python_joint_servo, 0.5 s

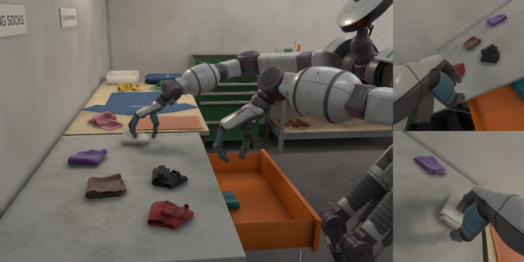R joints 114 49 -99 70 67 -38 36, 967 -403 837, 9 0 -100, 100 -1 9, 67, tips 21 15 153, 30 101 155, 6 102 155. L joints 119 66 -88 125 56 -75 67, 684 259 975, 0 0 -100, -100 -7 0, 34, tips 21 -31 153, 30 -85 154, 6 -85 155. Torso joints 395. Base. Camera 947 1321 1394, -13 -94 -30, -99 13 1
right.servo_j([1.992, 0.850, -1.726, 1.223, 1.167, -0.665, 0.624])
right.gripper.move(0.067)
right.move_thumb(0.021, 0.015, 0.153)
right.move_index(0.030, 0.101, 0.155)
right.move_middle(0.006, 0.102, 0.155)
left.servo_j([2.076, 1.144, -1.540, 2.177, 0.981, -1.309, 1.174])
left.gripper.move(0.034)
left.move_thumb(0.021, -0.031, 0.153)
left.move_index(0.030, -0.085, 0.154)
left.move_middle(0.006, -0.085, 0.155)
torso.move(0.395)
base.move(0.000, 0.000, 0.000)

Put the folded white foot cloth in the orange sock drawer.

right.servo_j([1.997, 0.846, -1.753, 1.216, 1.169, -0.643, 0.636])
right.move_index(0.029, 0.101, 0.155)
left.servo_j([2.078, 1.144, -1.539, 2.177, 0.983, -1.310, 1.173])
left.move_thumb(0.022, -0.031, 0.153)
torso.move(0.394)
